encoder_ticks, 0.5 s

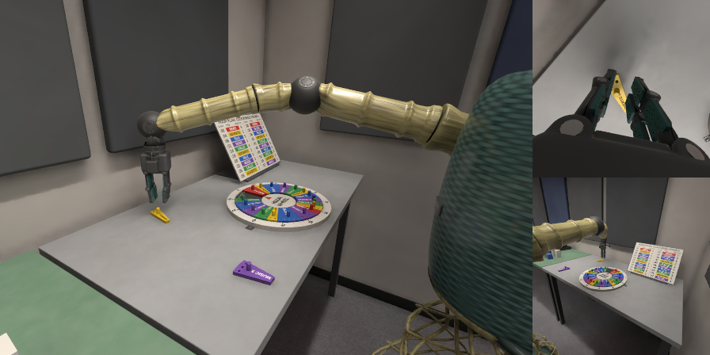R joints 103 0 50 44 -51 -75 95, 986 40 53, -1 0 -100, -88 -48 0, 28. Torso joints 560. Camera 353 644 417, 36 -87 -33, -92 -40 5
3223,2051,2619,2551,1472,1199,3126,28,560

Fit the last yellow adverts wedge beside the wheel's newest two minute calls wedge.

3207,2041,2609,2552,1473,1219,3128,28,560
